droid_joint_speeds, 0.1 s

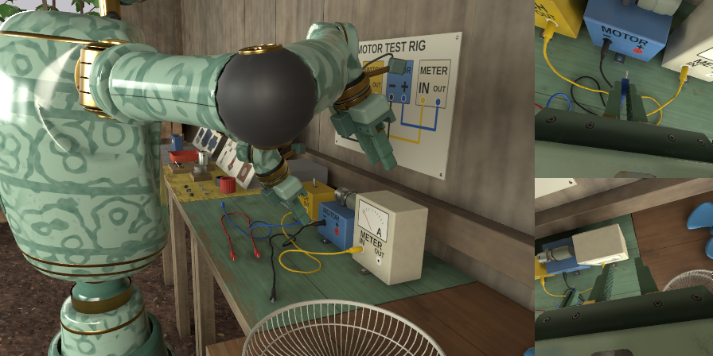R joints 90 73 -72 128 100 -98 -95, 478 -319 255, 52 0 -86, -2 -100 -1, 34. L joints 76 -8 -95 91 78 -121 -36, 435 -110 80, 54 5 -84, 8 -100 -1, 10. Torso joints 327. Base. Camera 44 -893 406, 35 90 -26, 93 -36 0

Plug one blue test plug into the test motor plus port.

[0.00, 0.01, 0.00, 0.00, 0.00, 0.01, -0.01, 0.69, -0.07, -0.04, -0.10, -0.35, -0.39, 0.49, -0.53, 1.00, 0.000, 0.000, 0.000, 0.00]
